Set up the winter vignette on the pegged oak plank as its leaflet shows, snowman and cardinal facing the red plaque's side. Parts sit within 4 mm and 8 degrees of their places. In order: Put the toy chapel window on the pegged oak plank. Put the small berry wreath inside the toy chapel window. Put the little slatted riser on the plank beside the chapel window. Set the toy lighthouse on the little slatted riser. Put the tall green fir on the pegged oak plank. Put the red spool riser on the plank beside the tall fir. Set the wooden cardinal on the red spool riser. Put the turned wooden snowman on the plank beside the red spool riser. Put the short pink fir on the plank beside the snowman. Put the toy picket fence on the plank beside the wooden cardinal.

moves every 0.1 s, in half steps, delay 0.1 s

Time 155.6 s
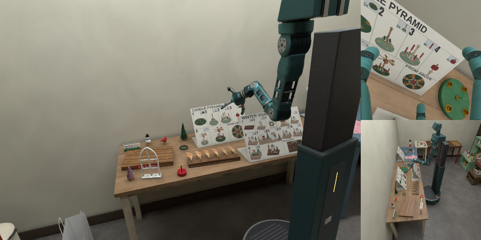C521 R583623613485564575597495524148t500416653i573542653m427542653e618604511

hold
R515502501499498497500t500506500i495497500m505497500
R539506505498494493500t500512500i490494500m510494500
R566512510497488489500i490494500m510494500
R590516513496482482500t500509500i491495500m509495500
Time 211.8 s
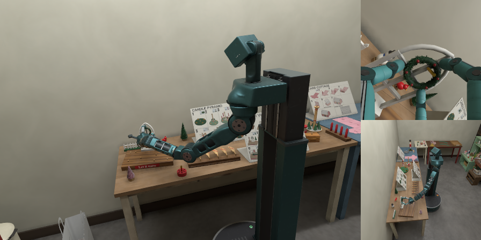C521 R426651593500500600582443500067t500459652i538522652m465520652e499649506

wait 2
Ri497498500m501500500
Rt500500499i499500500
Rt500499500i501500500m499501500
Rt500498500i501501500m498501500
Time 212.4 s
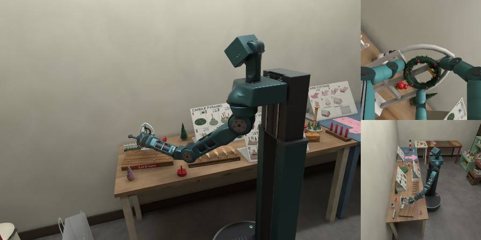C521 R426651593500500600582443500068t500459652i539523653m465520652e499649505

Rt500497501i501501500m497502500
Rt500496500i501501500m497502500
Rt500492500i505503500m493504500
Ri505503500
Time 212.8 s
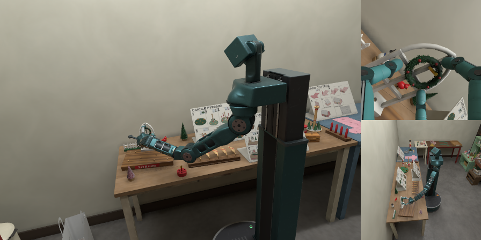C521 R426652593500500600582443500077t500454652i543525653m461522652e499649505

hold
Ri501501500
R501500496i499500500
R499500489i498499500
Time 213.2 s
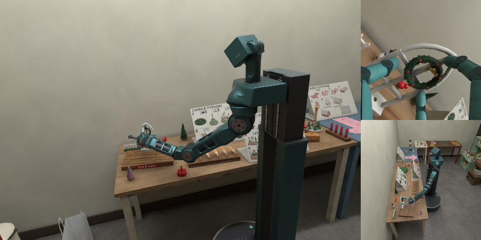C521 R426652592500500600582443500085t500450652i546527653m457525652e499649505

R500500479i498499500
R500498469i498499500
R502500470
R500500482
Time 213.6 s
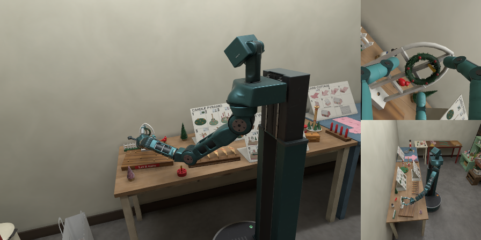C521 R426652588500500600582443500084t500450652i544526653m457525652e500651503

hold
hold
hold
Rt500506500i495497500m505497501
Rt500511500i490494500m510494501
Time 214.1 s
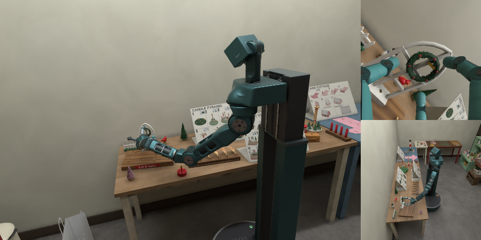C521 R426652586500500600582443500084t500450652i544525653m457525652e500652502

Rt500512500i490494500m510494500
Rt500512500i489494500m511494500
Rm506496500
Rt500503499i496497499m504497499
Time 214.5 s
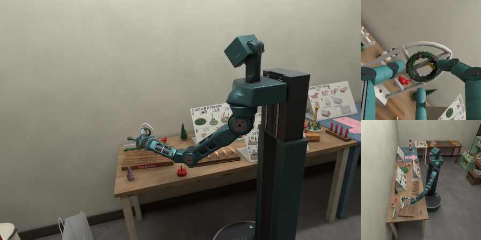C521 R426652586500500600582443500057t500464652i533519653m468518652e500652502

Rt500501500i498499500m501499500
Rt500501500i498499500m501499500
Rt500503500i496498499m503498499
Rt500501500i498499500m501499500
Rt500501500i498499500m502499500
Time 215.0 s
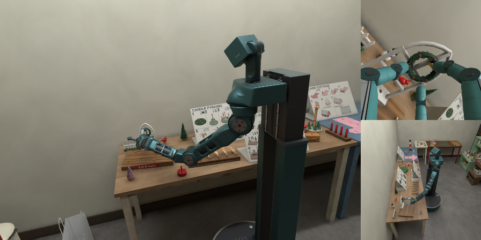C521 R426652586500500600582443500047t500468652i527516652m473516652e500652502

Rt500502500i497498500m503498500
Rt500501500i499500500m501500500
Rt500503499i497498499m503498499
Rt500501500i501500500m500500501
hold
Rm499501501
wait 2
R499496507
R498492512
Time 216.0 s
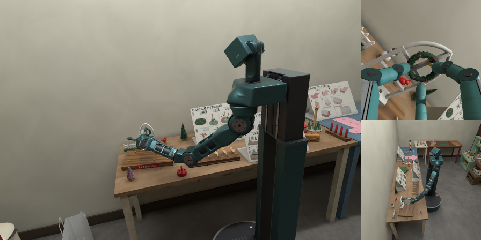C521 R426652587500500600582443500044t500470652i526515652m474515653e500652502

R500492513
R499498510
R499500507
R499500504
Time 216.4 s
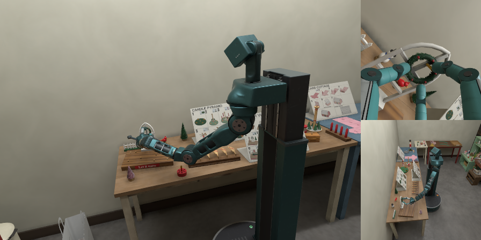C521 R426651589500500600582443500044t500470652i527515652m474515653e499650503

R500500503
R500500503
R500500503
R500500503
